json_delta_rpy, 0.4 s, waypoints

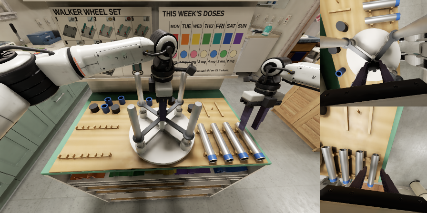R 437 -416 78, -26 0 -97, 0 -100 0, 50. L 470 -28 151, 0 0 -100, -100 -1 0, 38. Base. Head -3 44. Camera 152 -4 497, 72 -3 -69, -5 -100 0

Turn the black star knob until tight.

{"left": {"position": {"x": 0.1, "y": 0.1, "z": 0.2}, "rotation": {"roll": 0.3, "pitch": -0.4, "yaw": -51.5}, "grip": 0.24}, "base": {"forward": -0.2, "left": 0.0, "turn_left": 0.0}, "head": {"pan": -0.1, "tilt": -0.2}}
